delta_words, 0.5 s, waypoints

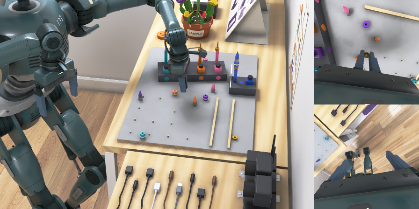R -288 878 1211, 0 100 0, -60 0 -80, 110. L 90 1096 1597, 14 99 -3, -23 0 -97, 15. Base. Camera 1967, 0 59 81, 100 1 0

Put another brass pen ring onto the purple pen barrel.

R right 0 L left 2 up 97 away 161 tipaway 0 close 15 B500500500
